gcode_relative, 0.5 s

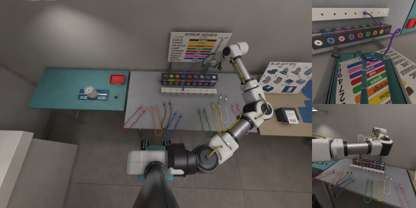R 714 -377 301, 34 38 -86, 50 70 51, 7, tips 0 -13 198, 4 3 199, -9 7 199. Base. Head 0 68. Camera 35 -11 1146, 37 1 -93, 0 -100 -1

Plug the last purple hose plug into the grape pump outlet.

G91 G1 X-0.1 Y-0.4 Z-89.3 A1.1 B0.7 C0.3 S0.0
M100 (thumb) 0.0 -3.5 1.1
M100 (index) 4.5 3.1 2.0
M100 (middle) -4.9 2.8 2.0
